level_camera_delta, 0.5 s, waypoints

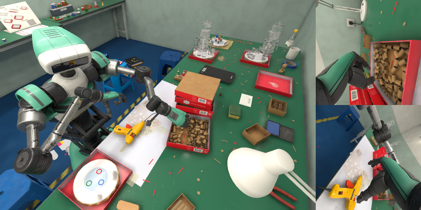R -236 638 642, 33 94 -9, 51 -10 85, 96, tips 15 -12 123, 24 105 124, 6 106 125, -10 40 66, -21 39 59. L 130 699 582, 50 73 46, -68 1 74, 12, tips 15 -27 124, 15 -66 125, 6 -44 74, -10 -40 66, -22 -39 60. Base. Camera 809, -1 70 72, 100 2 0

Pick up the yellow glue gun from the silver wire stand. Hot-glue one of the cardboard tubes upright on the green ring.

R566539462501500499500t500500500i499500500m500500500r500501500l500500500 L500500500500500500499t500500500i500500500m500500499r500500500l500500500 B500500500
